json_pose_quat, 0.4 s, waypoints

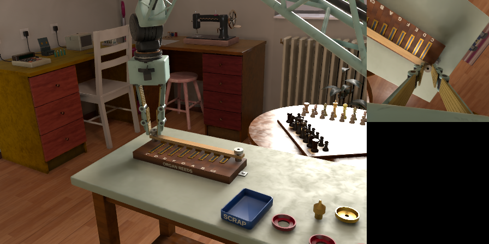R 874 -552 838, 0 0 -100, 91 41 0, 26. Base. Camera 147 381 1326, 51 -78 -37, -85 -53 -4
{"arm": {"position": [0.874, -0.552, 0.838], "rotation": [0.001, -0.545, -0.839, 0.000], "gripper": 0.026}, "base": [0.000, 0.000, 0.000]}

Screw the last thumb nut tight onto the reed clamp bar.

{"arm": {"rotation": [0.001, -0.623, -0.783, 0.000], "gripper": 0.017}}
